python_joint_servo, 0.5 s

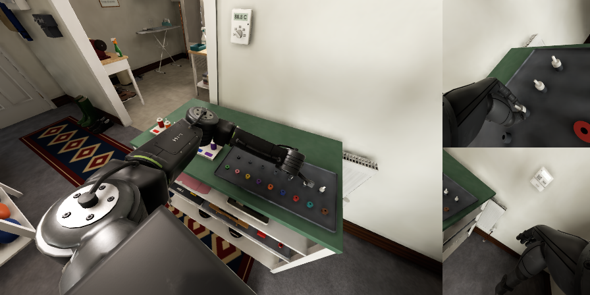R joints -66 76 94 125 88 -81 21, 375 -428 283, 0 0 -100, 100 0 0, 81, tips 13 -10 103, 18 89 104, 3 90 105, -11 90 102, -24 88 86. L joints 79 25 -101 95 38 -63 81, 569 30 34, 5 -1 -100, -99 13 -5, 4, tips 12 -28 105, 13 -51 106, 5 -37 59, -8 -33 53, -17 -33 47. Torso joints 737. Base. Head 38 46. Camera 117 48 559, 55 43 -72, 61 -79 0
right.servo_j([-1.152, 1.321, 1.641, 2.180, 1.531, -1.415, 0.364])
right.gripper.move(0.081)
right.move_thumb(0.013, -0.010, 0.103)
right.move_index(0.018, 0.089, 0.104)
right.move_middle(0.003, 0.090, 0.105)
right.move_ring(-0.011, 0.090, 0.102)
right.move_little(-0.024, 0.088, 0.086)
left.servo_j([1.381, 0.442, -1.769, 1.664, 0.656, -1.096, 1.406])
left.gripper.move(0.004)
left.move_thumb(0.012, -0.028, 0.105)
left.move_index(0.013, -0.051, 0.106)
left.move_middle(0.005, -0.037, 0.059)
left.move_ring(-0.008, -0.033, 0.053)
left.move_little(-0.017, -0.033, 0.047)
torso.move(0.737)
base.move(0.000, 0.000, 0.000)
head.move(0.660, 0.800)

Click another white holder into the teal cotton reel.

left.servo_j([1.456, 0.458, -1.745, 1.719, 0.732, -1.164, 1.405])
left.gripper.move(0.000)
left.move_thumb(0.014, -0.041, 0.101)
left.move_index(0.015, -0.038, 0.102)
left.move_middle(0.005, -0.037, 0.055)
left.move_ring(-0.008, -0.034, 0.049)
left.move_little(-0.017, -0.033, 0.044)
head.move(0.658, 0.800)
